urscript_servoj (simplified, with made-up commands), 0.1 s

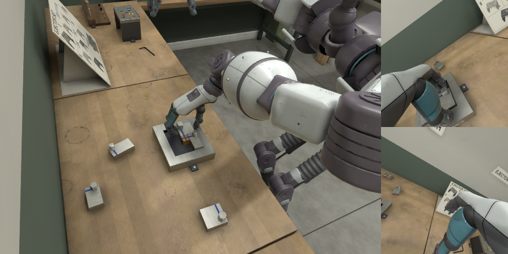R joints 126 62 -61 125 -102 98 -122, 625 -243 1197, 0 0 -100, 100 0 0, 119, tips 21 -14 152, 30 130 154, 6 130 155. L joints 144 38 -117 131 59 -78 110, 624 72 936, -1 -1 -100, -98 -20 1, 62, tips 21 -18 153, 34 -100 155, 9 -100 155. Torso joints 377. Base. Camera 767 656 1559, -18 -67 -72, -98 19 7
right: servoj([2.2040, 1.0785, -1.0652, 2.1747, -1.7815, 1.7143, -2.1264])
right: rq_move(0)
right: set_thumb([0.021, -0.014, 0.152])
right: set_index([0.030, 0.130, 0.154])
right: set_middle([0.006, 0.130, 0.155])
left: servoj([2.5093, 0.6673, -2.0457, 2.2839, 1.0240, -1.3645, 1.9176])
left: rq_move(123)
left: set_thumb([0.021, -0.018, 0.153])
left: set_index([0.034, -0.100, 0.155])
left: set_middle([0.009, -0.100, 0.155])
set_torso([0.377])
set_base([0.000, 0.000, 0.0000])

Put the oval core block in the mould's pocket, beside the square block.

left: rq_move(115)
left: set_thumb([0.021, -0.014, 0.153])
left: set_index([0.034, -0.101, 0.155])
left: set_middle([0.009, -0.101, 0.154])
